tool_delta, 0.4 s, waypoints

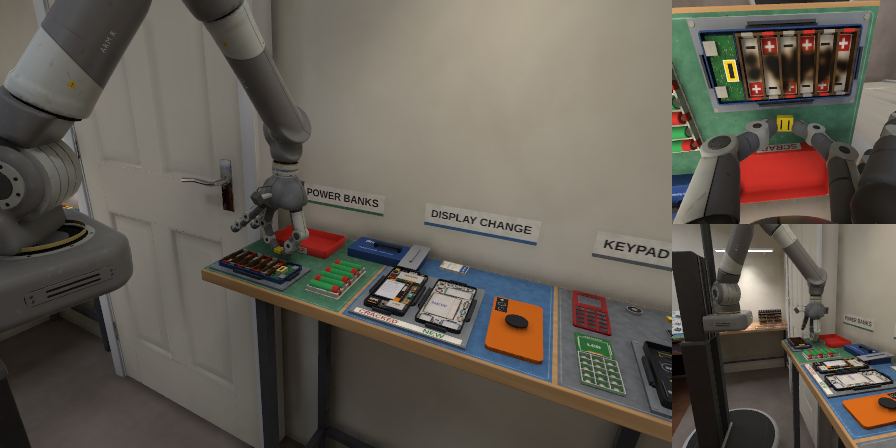R -123 372 845, -7 100 0, -82 -6 57, 16, tips 0 -20 175, 30 129 153, 0 20 178, -30 123 158. Base. Camera 406, 1 35 94, 100 -2 0

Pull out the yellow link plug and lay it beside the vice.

R496503514500501487484t500509497i500500500m500482493r500503498 B501500500
